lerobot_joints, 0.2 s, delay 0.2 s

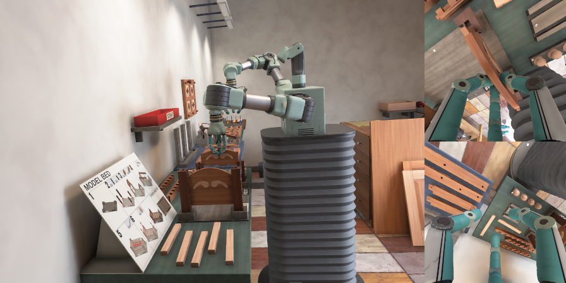R joints -14 132 27 118 -78 93 101, 363 -323 341, 0 0 -100, 0 100 0, 52, tips 0 -34 147, 29 17 147, -29 17 147. L joints 105 27 -100 116 -108 95 -32, 419 76 184, 0 -3 -100, 0 -100 3, 7, tips 0 17 146, 7 -5 143, -7 -5 143. Torso joints 353. Base. Camera 239 1597 506, 13 -98 -17, -99 -12 -8
{"right_j1.pos": -14.4, "right_j2.pos": 132.2, "right_j3.pos": 27.2, "right_j4.pos": 117.7, "right_j5.pos": -78.0, "right_j6.pos": 93.1, "right_j7.pos": 101.2, "right_grip.pos": 37, "right_thumb_x.pos": 0.0, "right_thumb_y.pos": -34.1, "right_thumb_z.pos": 146.6, "right_index_x.pos": 29.5, "right_index_y.pos": 16.8, "right_index_z.pos": 146.8, "right_middle_x.pos": -29.5, "right_middle_y.pos": 16.8, "right_middle_z.pos": 146.8, "left_j1.pos": 104.9, "left_j2.pos": 27.4, "left_j3.pos": -100.4, "left_j4.pos": 115.7, "left_j5.pos": -108.0, "left_j6.pos": 94.9, "left_j7.pos": -32.4, "left_grip.pos": 5, "left_thumb_x.pos": 0.0, "left_thumb_y.pos": 17.2, "left_thumb_z.pos": 146.2, "left_index_x.pos": 7.0, "left_index_y.pos": -5.2, "left_index_z.pos": 143.4, "left_middle_x.pos": -7.4, "left_middle_y.pos": -5.1, "left_middle_z.pos": 143.4, "t1.pos": 352.8, "forward.pos": 0.0, "left.pos": 0.0, "turn_left.pos": 0.0}

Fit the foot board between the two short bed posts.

{"right_j1.pos": -14.4, "right_j2.pos": 132.2, "right_j3.pos": 27.2, "right_j4.pos": 117.7, "right_j5.pos": -78.1, "right_j6.pos": 93.1, "right_j7.pos": 101.2, "right_grip.pos": 37, "right_thumb_x.pos": 0.0, "right_thumb_y.pos": -34.3, "right_thumb_z.pos": 146.7, "right_index_x.pos": 29.8, "right_index_y.pos": 16.9, "right_index_z.pos": 146.9, "right_middle_x.pos": -29.9, "right_middle_y.pos": 16.9, "right_middle_z.pos": 146.9, "left_j1.pos": 100.1, "left_j2.pos": 27.0, "left_j3.pos": -103.3, "left_j4.pos": 116.9, "left_j5.pos": -113.4, "left_j6.pos": 91.4, "left_j7.pos": -28.7, "left_grip.pos": 0, "left_thumb_x.pos": 0.0, "left_thumb_y.pos": -0.9, "left_thumb_z.pos": 136.3, "left_index_x.pos": 6.9, "left_index_y.pos": 6.7, "left_index_z.pos": 139.6, "left_middle_x.pos": -7.3, "left_middle_y.pos": 6.7, "left_middle_z.pos": 139.7, "t1.pos": 352.7, "forward.pos": 0.0, "left.pos": 0.0, "turn_left.pos": 0.0}
